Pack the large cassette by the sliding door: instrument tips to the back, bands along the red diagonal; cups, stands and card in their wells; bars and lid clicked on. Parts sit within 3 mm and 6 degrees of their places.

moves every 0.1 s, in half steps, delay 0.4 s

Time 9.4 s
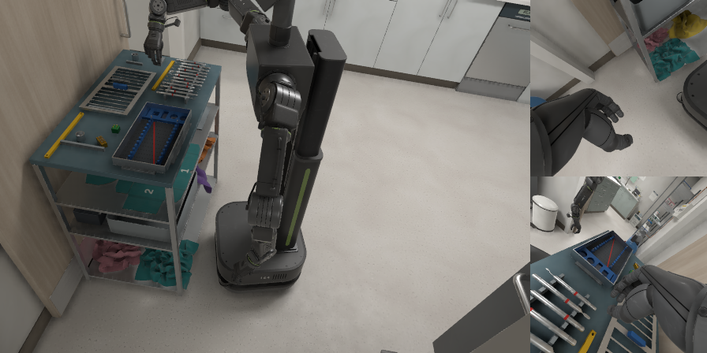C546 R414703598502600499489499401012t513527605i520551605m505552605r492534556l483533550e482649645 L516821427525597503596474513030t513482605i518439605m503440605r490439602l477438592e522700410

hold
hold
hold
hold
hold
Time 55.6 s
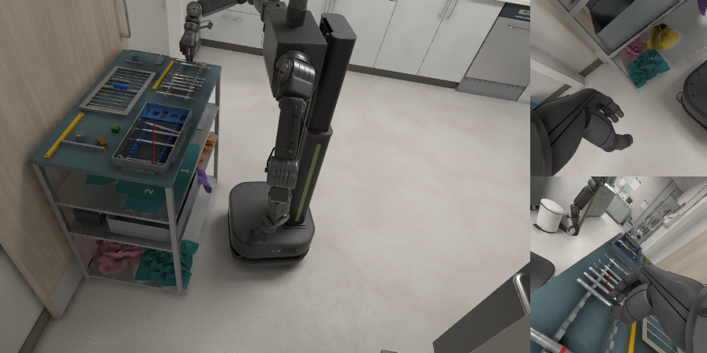C546 R441718639499599490486490402012t513527604i520551606m505552606r491534556l482533550e509656688 L530820465525597503596474512030t513482605i518439605m503440605r490439602l477438592e535701448

hold
R502508500
hold
hold
hold
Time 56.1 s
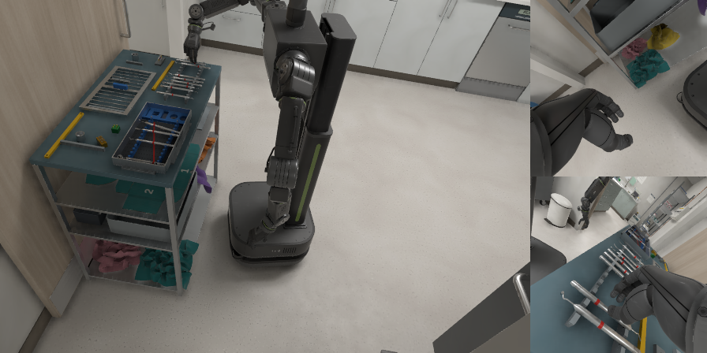C546 R443728652500600495486495401012t513527604i520551606m505552606r491534556l482533550e511657689 L530820465525597503596474512030t513482605i518439605m503440605r490439602l477438592e535701448

R502498500
hold
R502498498
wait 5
R504514499
R506528499
R506534501
R504532501
R502520500
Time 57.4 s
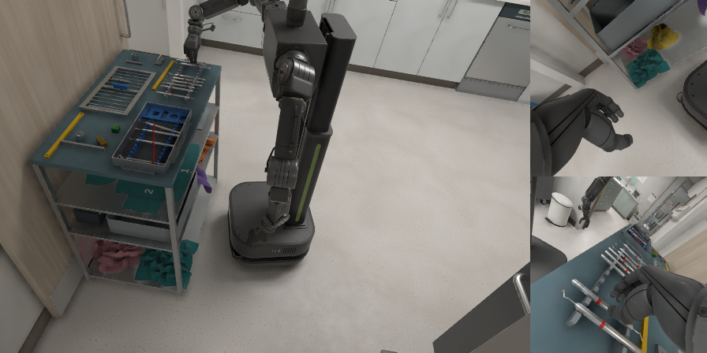C546 R443728651499600495487495401012t513527604i520551606m505552606r491534556l482533550e510657688 L530820465525597503596474512030t513482605i518439605m503440605r490439602l477438592e535701448

Rt500501501i500496500m500496500
Rt500503501i500494500m500494500
Rt500504500i500493499
Rt500506500i500496500m500496500
R502500500t501505498i499496498m500497498r500500499l501500499
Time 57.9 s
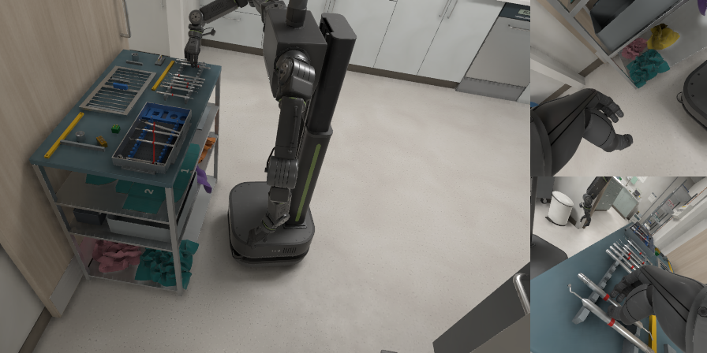C546 R444734652500600495487495401012t513527604i520551606m505552606r491534556l482533550e509658688 L530820465525597503596474512030t513482605i518439605m503440605r490439602l477438592e535701448

Rt501506498r500500498l501500498
R502498500i499496498r500500497
R502482500l500500498
R502462498r500500498l500500498
R500434490
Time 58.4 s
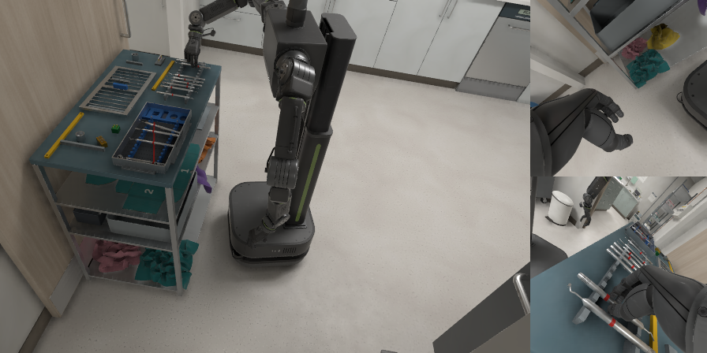C546 R444735651499600495487495401007t513528605i520547606m506548606r491534555l482533550e509658688 L530821465525597503596474512030t513482605i518439605m503440605r490439602l477438592e535701448

R499420473
R492432433
R486458391r500501499
R480480358
R479492343
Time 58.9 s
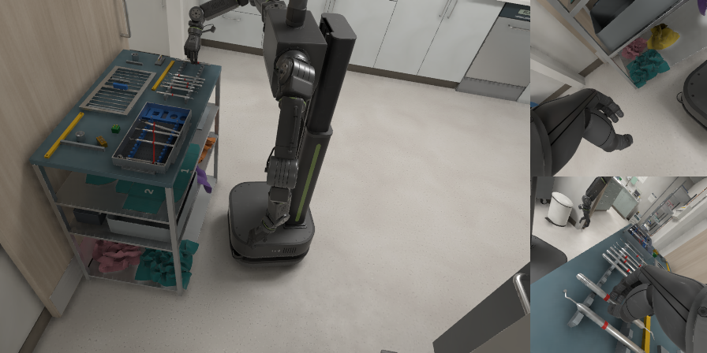C546 R443728651499600495487495401007t513528605i520547606m506548605r492534552l482533547e510658688 L530820465525597503596474512030t513482605i518439605m503440605r490439602l477438592e535701448

R478496337e414500469
R480498335
R480498335
R480498337
R480498335e390496424
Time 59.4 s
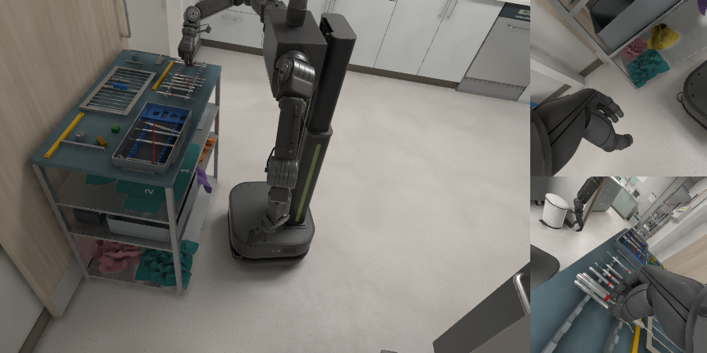C546 R440721627500600496487496401007t513528605i520547606m506548605r492534551l482533547e504657687 L530821465525597503596474512030t513482605i518439605m503440605r490439602l477438592e535701448

R478498335e390492412
R478500335498502502500e393494398
R478500337e399496387
R480500337e409496381
R480498337e415496366
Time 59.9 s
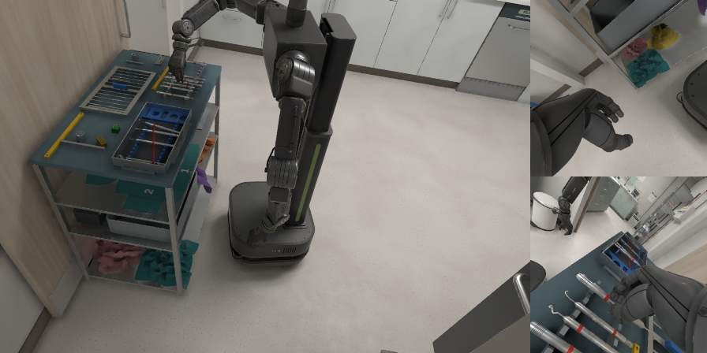C546 R435721593500600496487496401007t513528605i520547606m506548605r492534551l482533547e483658675 L530821465525597503596474512030t513482605i518439605m503440605r490439602l477438592e535701448

R478498337e425498358
R478498337e438502354
R478500337e451508350
R478500337e463514342
R478498337e477520341
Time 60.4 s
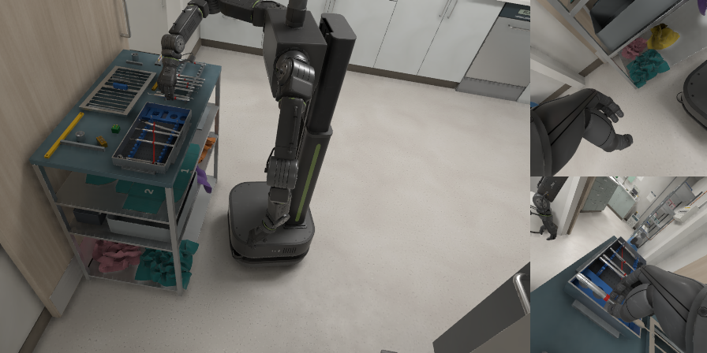C546 R430721560500600495486495401007t513528605i520547606m506548605r492534551l482533547e463656652 L530821465525597503596474512030t513482605i518439605m503440605r490439602l477438592e535701448

R478498337e492524338
R480498337e507530332
R481502344e523542327
R483510362e540556345
R486524391e548562363
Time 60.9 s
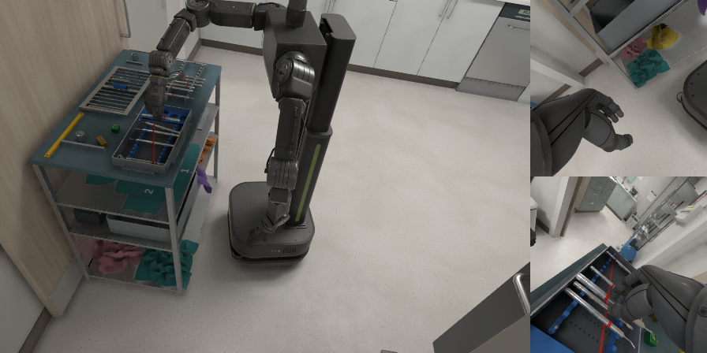C546 R426721526500600495486496401007t513528605i520547606m506548605r492534551l482533547e453658622 L530821465525597503596474512030t513482605i518439605m503440605r490439602l477438592e536701448

R492544433
R498556469
R500552492
R500538500
R502520502
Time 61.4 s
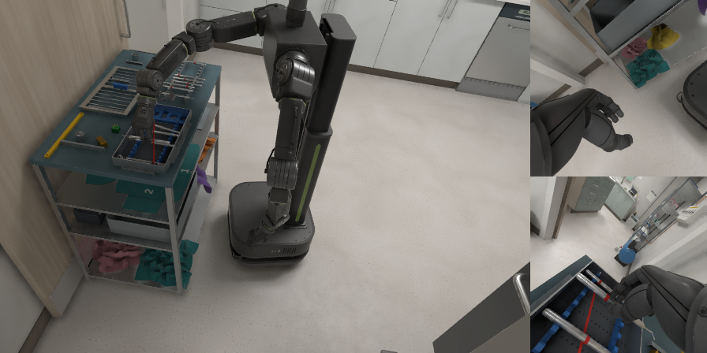C546 R422723497500600495486495401007t513528605i520547606m506548605r492534551l482533547e458666589 L530821465525597503596474512030t513482605i518439605m503440605r490439602l477438592e536701448

hold
hold
hold
hold
hold
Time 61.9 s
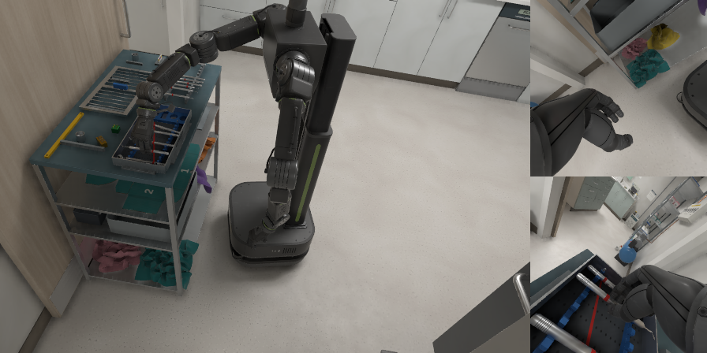C546 R421731495500600495486495401007t513528605i520547606m506548605r492534551l482533547e462674581 L530821465525597503596474512030t513482605i518439605m503440605r490439602l477438592e535701448

hold
R501498504
hold
hold
R503498505
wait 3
R504506503500504500500
R504512503500506500500
R504518503500506500500
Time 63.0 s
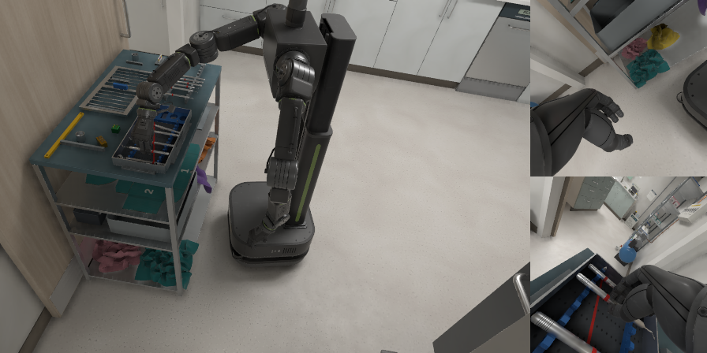C546 R421732495499600495486495401007t513528605i520547606m506548605r492534551l482533547e462674582 L530821465525597503596474512030t513482605i518439605m503440605r490439602l477438592e535701448

R504518503500504500500
hold
Rt501504499i499498500m499498500
R503502505t500501500i500499500m500499500
Rt500499500i500500499m500500499
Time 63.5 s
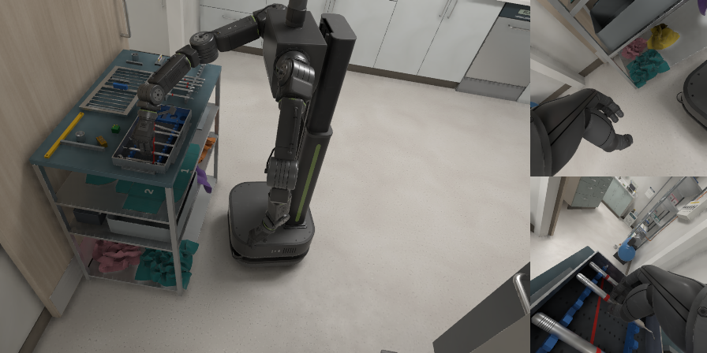C546 R421734495499600495483495402006t513528605i520547606m506548605r492534551l482533547e462675582 L530821465525597503596474512030t513482605i518439605m503440605r490439602l477438592e535701448

Rt500498500i500501499m500501499
Rt500497500i500502499m500502499
Rt500497500i500502500m500502500
Rt500496500i500506500m500505500r500500501l500500501
Rt500498500i500505500m500504500r500500502
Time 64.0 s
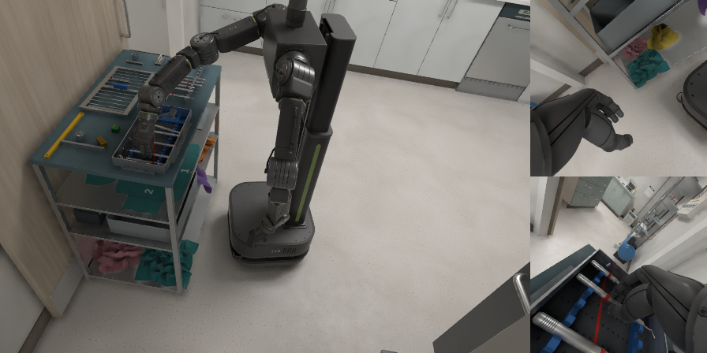C546 R422735495499600495483495402008t512528605i521549606m506549606r492534551l482533547e463675581 L530821465525597503596474512030t513482605i518439605m503440605r490439602l477438592e536701448

Ri499503500r500499502
Rr500499502l500499502
R502494502t500501500r500500502
R502478502m500499500r500500502l500500501
R503454505l501500501
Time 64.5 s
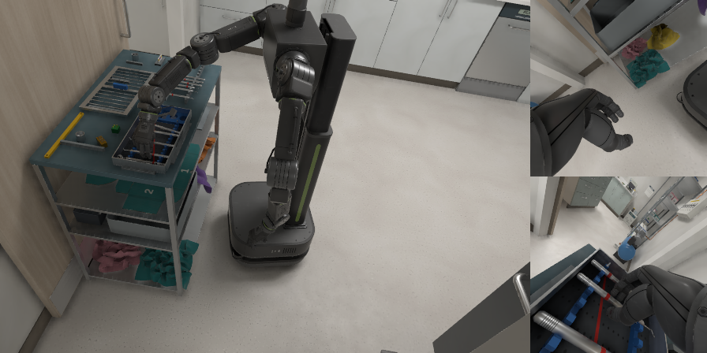C546 R422735495499600495483495402018t512524605i520554605m506554605r492534553l482533547e463676581 L530821465525597503596474512030t513482605i518439605m503440605r490439602l477438592e535701448

R505428515
R508416534498500500500t500502500i500497500m500498500
R512432578t501505499i500497499m499498499r500500499
R520458622496500499500t500502500i500498500m500498500r500500501
R524482655496498501500m500499500r500500501
R527492668494498501500
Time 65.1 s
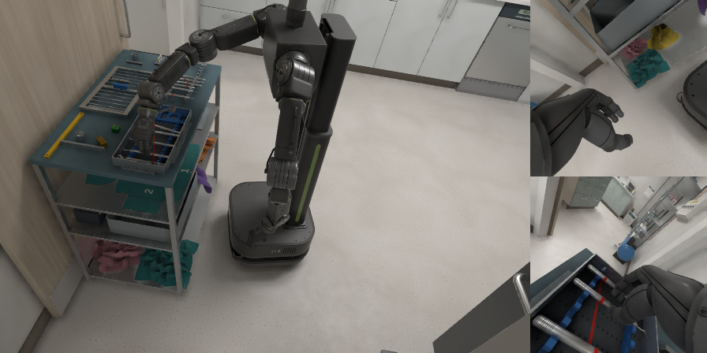C546 R422730495499600495483495402017t512525605i520554606m506554605r492534555l482532550e461672584 L530821465525597503596474512030t513482605i518439605m503440605r490439602l477438592e536701448

R528498672494498499500
R530498673494498499500
R528500672
R528500672496498499500
R528500672496498499500e569498651
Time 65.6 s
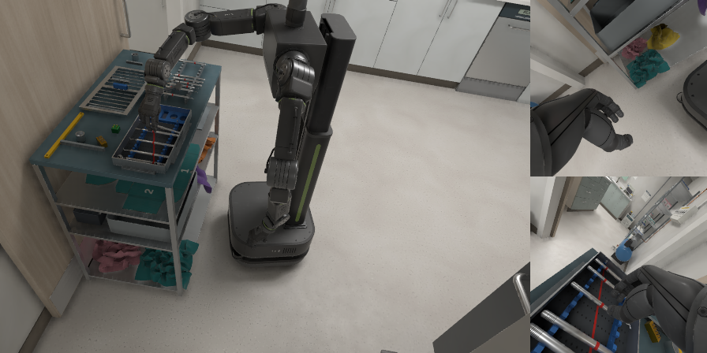C546 R424721518498600492483492402012t513527605i520552606m506552605r492533556l483532550e453667613 L530821465525597503596474512030t513482605i518439605m503440605r490439602l477438592e536701448

R528500672496498499500e581496644
R528500672496498499500r500500499e591492633
R526502672496498499500e601494623
R526500672496498499500e607492610
R526500672496498499500e614490599
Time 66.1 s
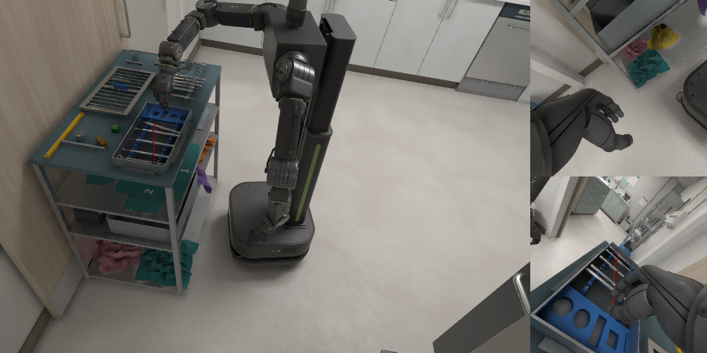C546 R429721553497599488484488402012t512527605i520552606m506552605r492534556l483532550e462668648 L530821465525597503596474512030t513482605i518439605m503440605r490439602l477438592e536701448

R526500672496496499500e610482584
R526502672496498499500
R525502670496498499500
R525504659496498501500
R521520626496498501500
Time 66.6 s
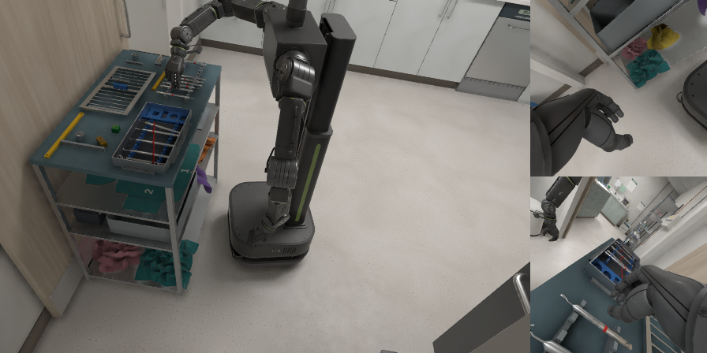C546 R434721588497599485485485402012t512527605i520552606m506552605r492533555l483532550e482666674 L530821465525597503596474512030t513482605i518439605m503440605r490439602l477438592e536701448

R514540588
R507544548
R504536521
R503520507
hold
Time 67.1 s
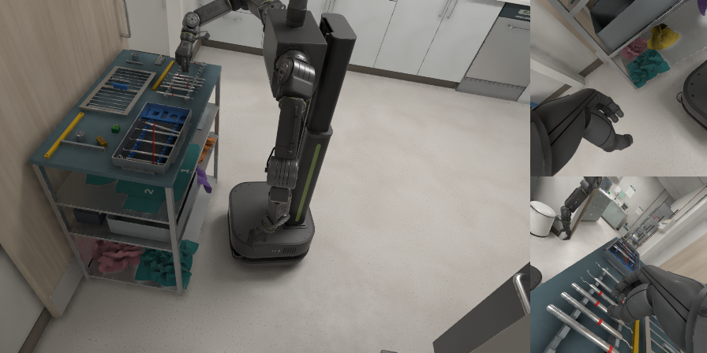C546 R439722620497598482486481403012t512527605i520552606m506552605r492533555l483532550e502662686 L530820465525597503596474512030t513482605i518439605m503440605r490439602l477438592e535701448

hold
R502500500
hold
hold
hold
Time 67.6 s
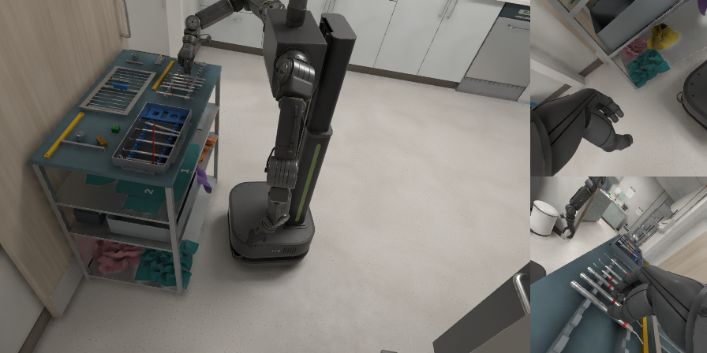C546 R440728626497598481486481403012t512527605i520552606m506552605r492533555l483532550e504663686 L530821465525597503596474512030t513482605i518439605m503440605r490439602l477438592e535701448

hold
R503500496
hold
hold
hold
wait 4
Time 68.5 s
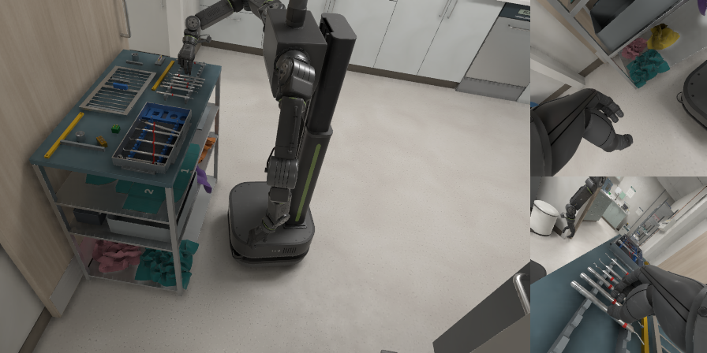C546 R440729626497598481486481403012t512527605i520552606m506552605r492533555l483532550e504663686 L530820465525597503596474512030t513482605i518439605m503440605r490439602l477438592e535701448

R502514500
R502526502
R502534502
R502532502
R502522500
Rt500503500i500496500m500497500
Rt500506500i500494500m500495500
Ri500494500m500495500
Rt500502500m500499500
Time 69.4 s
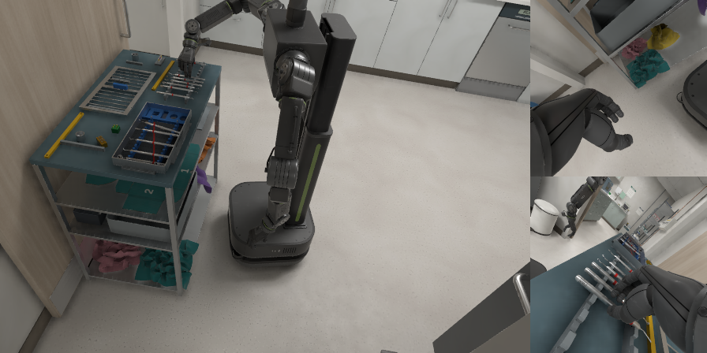C546 R440733626497598481486481403012t512527605i520552606m506552605r492533555l483532550e502664685 L530820465525597503596474512030t513482605i518439605m503440605r490439602l477438592e535701448

Rt501506498i500497499m499498499
Rr500500498l500500498
R502496500
R502482500i499497498r500500497
R502462498
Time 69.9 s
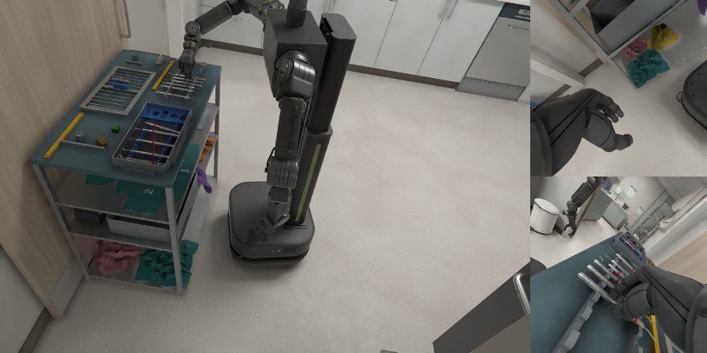C546 R440735626497598481486481403007t512529605i520548606m506549606r492533555l483532550e502665685 L530821465525597503596474512030t513482605i518439605m503440605r490439602l477438592e535701448

R501438492l500501499
R498422477
R493432440
R487456398r500501499l500501499e453504481
R481478364e427518466
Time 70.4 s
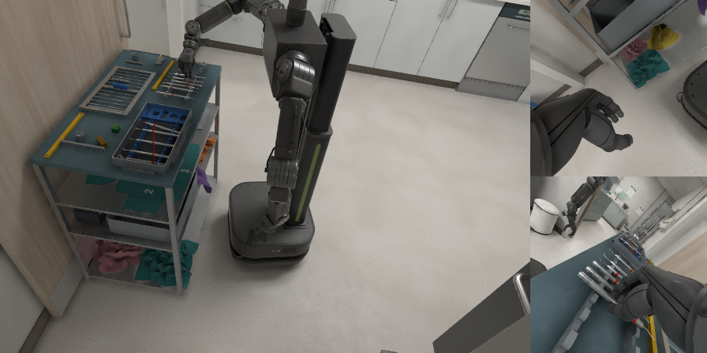C546 R440732626497598481486481403007t513529605i520548605m505549606r492533553l482532548e503664685 L530820465525597503596474512030t513482605i518439605m503440605r490439602l477438592e535701448

R478490349e413520455
R479496343e405522443
R481496342e401520432
R481498342e401520422
R481498342e401512412
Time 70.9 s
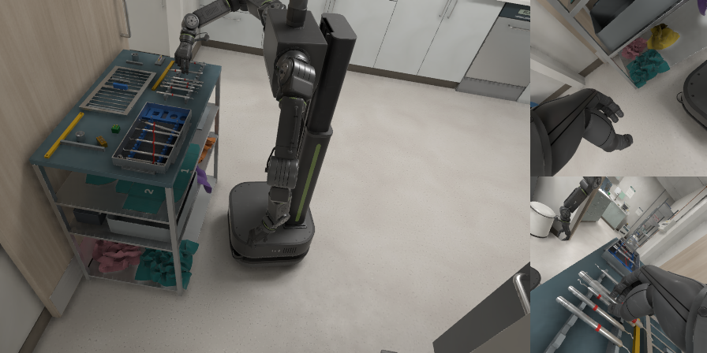C546 R438721612497598482486482403007t513530605i520548605m505549606r492534551l482534546e498663684 L530820465525597503596474512030t513482605i518439605m503440605r490439602l477438592e535701448

R481498342
R479498341
R479498343
R482502348e426510376
R486512371e444510390
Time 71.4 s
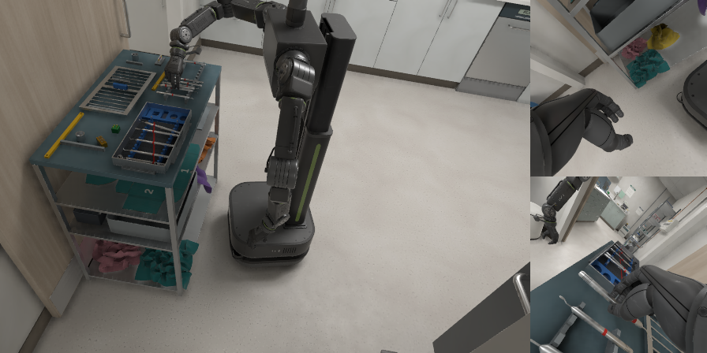C546 R433721580498598482486482403007t513530605i520548605m505549606r492534551l482534546e478667669 L530821465525597503596474512030t513482605i518439605m503440605r490439602l477438592e535701448

R488526400e462516409
R493544440e481524439
R497554471
R500548492
R502536500
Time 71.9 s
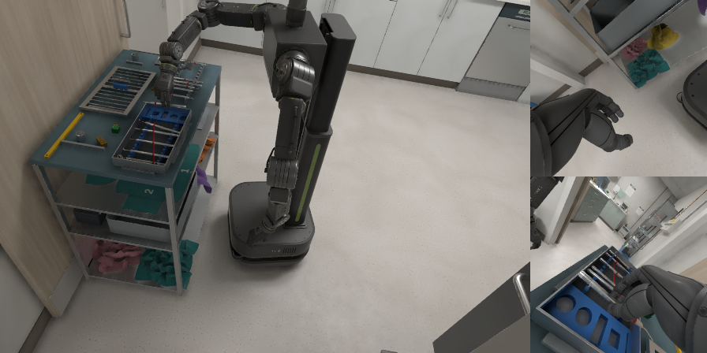C546 R429722548498598482487482403007t513530605i520548605m505549606r492534551l482534546e461669646 L530821465525597503596474512030t513482605i518439605m503440605r490439602l477438592e535701448

R502520502t499505498m500498498
hold
hold
hold
Rt501503499i500499500
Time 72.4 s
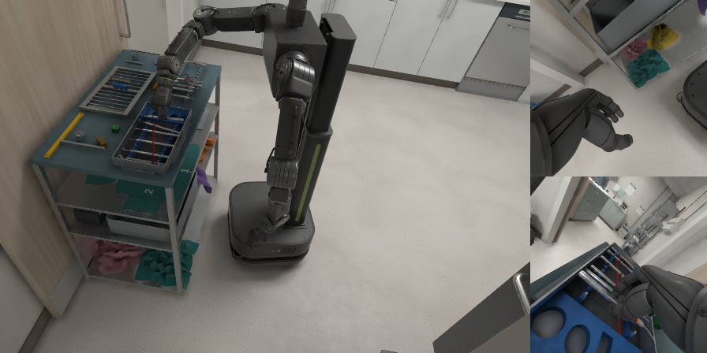C546 R428730540497598481486481403006t513530605i520548605m505549606r492534551l482534546e459674638 L530821465525597503596474512030t513482605i518439605m503440605r490439602l477438592e536701448

Ri500499500m500499500
Rt501501500
hold
hold
hold
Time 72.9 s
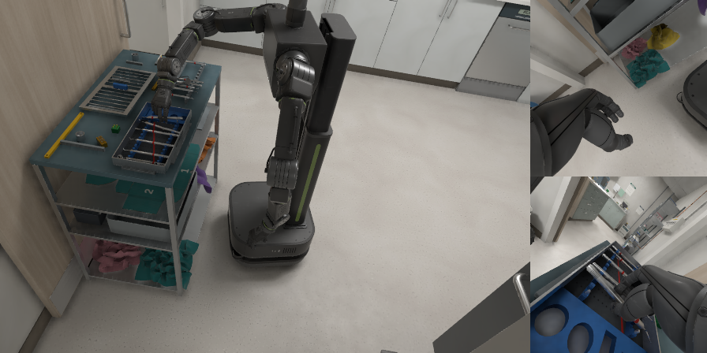C546 R428732540497598481486481403001t512533603i520546604m505548604r492534551l482534546e459675637 L530821465525597503596474512030t513482605i518439605m503440605r490439602l477438592e536701448

R501498504
hold
hold
hold
hold
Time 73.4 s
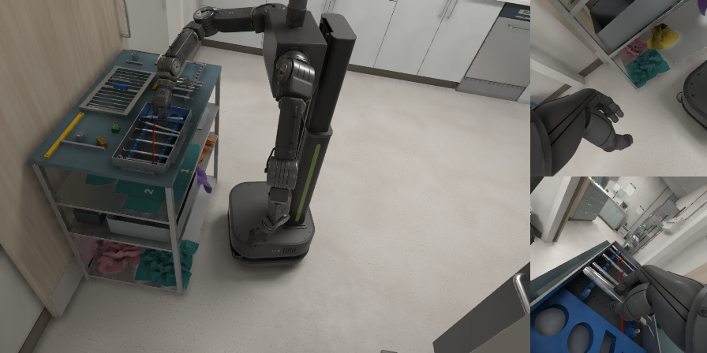C546 R428732541497598481486481403000t513534603i520546605m505547604r492534551l482534546e459675637 L530821465525597503596474512030t513482605i518439605m503440605r490439602l477438592e536701448

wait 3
R504504501507502505500
R506510501517506509500
R508514500520508512500
R506512501520508514500
R506510501516506511500
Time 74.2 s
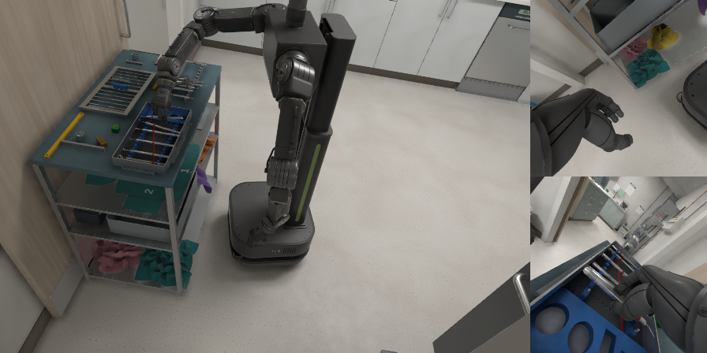C546 R428732541497598482486481403000t513534603i520546605m505547604r492534551l482534546e459675638 L530821465525597503596474512030t513482605i518439605m503440605r490439602l477438592e536701448

R504506501511504508500
hold
hold
R502500502502500500500
hold
